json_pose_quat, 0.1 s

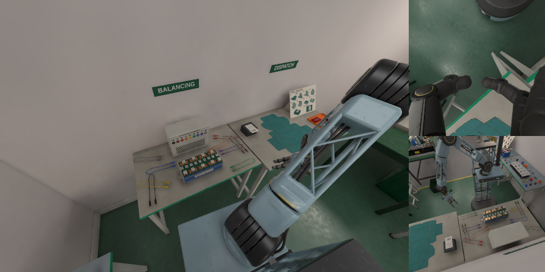R 271 -551 128, -9 -4 -99, 75 65 -10, 19, tips 0 -22 158, 30 123 159, 0 20 160, -30 123 159. Camera 17 176 951, 67 -23 -71, -33 -94 0
{"arm": {"position": [0.271, -0.551, 0.128], "rotation": [0.034, -0.417, -0.908, 0.037], "gripper": 0.019, "thumb": [0.000, -0.022, 0.158], "index": [0.030, 0.123, 0.159], "middle": [0.000, 0.020, 0.160], "ring": [-0.030, 0.123, 0.159]}}

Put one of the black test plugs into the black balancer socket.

{"arm": {"position": [0.281, -0.493, 0.146], "rotation": [0.049, -0.520, -0.851, 0.052], "index": [0.030, 0.125, 0.156], "ring": [-0.030, 0.125, 0.156]}}
